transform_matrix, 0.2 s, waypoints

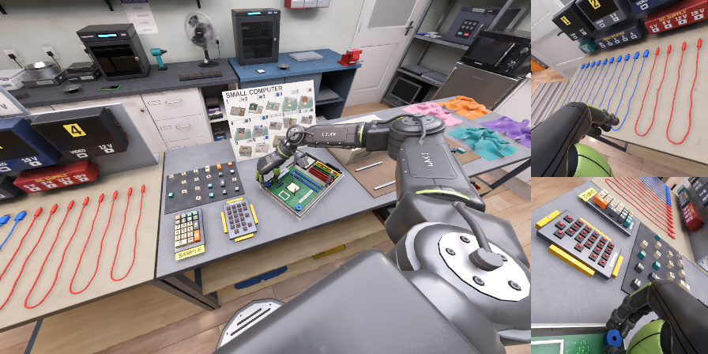R 484 -257 37, -1 0 -100, 25 97 0, 13, tips 14 29 124, 24 58 126, 6 57 126, -10 43 56, -22 42 51. L 349 470 219, 0 0 -100, -82 -57 1, 96, tips 15 12 123, 21 -106 124, 4 -106 125, -13 -107 122, -28 -104 102. Base. Head -28 48. Camera 92 -36 572, 59 -32 -74, -47 -88 0
right matrix: -0.968 0.252 -0.005 0.484 0.252 0.968 0.002 -0.257 0.006 0.001 -1.000 0.037; gripper: 0.013; thumb: 0.014 0.029 0.124; index: 0.024 0.058 0.126; middle: 0.006 0.057 0.126; ring: -0.010 0.043 0.056; little: -0.022 0.042 0.051
left matrix: 0.567 -0.824 -0.004 0.349 -0.824 -0.567 -0.003 0.470 0.000 0.005 -1.000 0.219; gripper: 0.096; thumb: 0.015 0.012 0.123; index: 0.021 -0.106 0.124; middle: 0.004 -0.106 0.125; ring: -0.013 -0.107 0.122; little: -0.028 -0.104 0.102
base: 0.000 0.000 0.000
head: -0.490 0.837

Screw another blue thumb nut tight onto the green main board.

right matrix: -0.999 0.037 0.002 0.483 0.037 0.999 -0.002 -0.258 -0.002 -0.002 -1.000 0.037; gripper: 0.018; thumb: 0.014 0.026 0.124; index: 0.023 0.061 0.126; middle: 0.006 0.060 0.126; ring: -0.010 0.042 0.056; little: -0.021 0.041 0.052
left matrix: 0.558 -0.830 -0.002 0.349 -0.830 -0.558 -0.001 0.470 0.000 0.002 -1.000 0.219
base: 0.000 0.000 0.001
head: -0.483 0.837
